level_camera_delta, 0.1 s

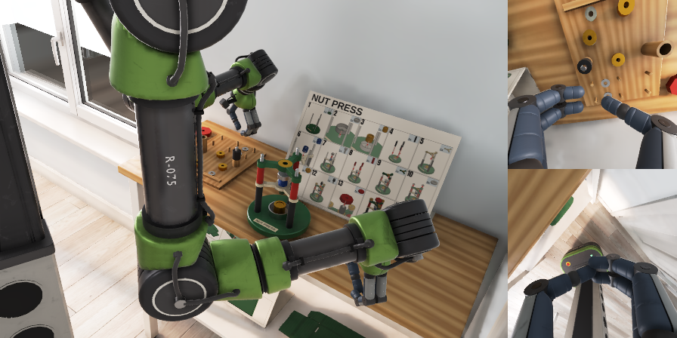R 240 651 586, 0 100 0, 26 0 -97, 0, tips 0 -4 128, 12 4 130, -12 5 130. L 7 660 1215, 2 100 -3, -62 4 79, 22, tips 0 20 129, 12 -19 131, -12 -19 131. Base. Camera 770, 4 55 84, 100 -7 0

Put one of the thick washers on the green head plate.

R500500500500500500500t500500500i500500499m500499500 L496529524503491502501t500500500i500500500m500500500 B500500500
